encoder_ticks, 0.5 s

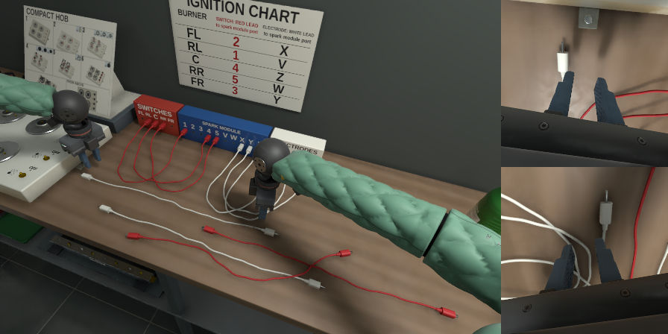R joints 80 53 -95 114 -102 80 -38, 690 -235 58, 1 0 -100, -98 -18 -1, 28. L joints 103 57 -124 113 83 -69 135, 697 348 57, 2 9 -100, 98 -19 0, 28. Torso joints 842. Base. Camera 231 -292 663, 71 16 -69, 29 -96 7
2957,2652,967,3349,889,2962,1620,28,3215,2695,639,3333,2988,1259,3589,28,842,0,0,2048

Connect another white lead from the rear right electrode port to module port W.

2941,2706,966,3390,875,2955,1725,28,3189,2734,660,3370,2962,1230,3715,28,843,0,0,2048
